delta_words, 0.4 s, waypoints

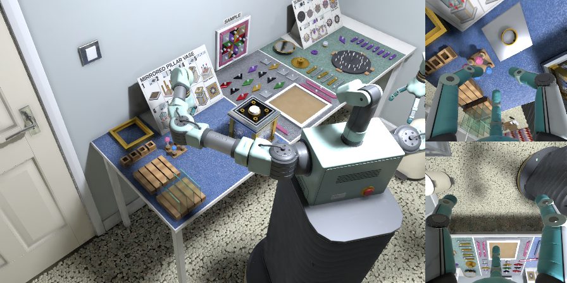R 829 1074 1206, 0 100 0, -98 0 -21, 142, tips 0 -82 147, 71 41 147, -71 41 147. L -117 1198 1255, 1 100 0, 73 -1 68, 52, tips 0 34 146, 30 -17 146, -30 -17 147. Base. Camera 1329, 0 73 68, 100 -1 0

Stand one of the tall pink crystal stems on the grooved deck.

R right 0t500500500m500500500 L left 49 down 44 near 3 tipleft 1 open 1t500500500i499501500m500500500 B500500500
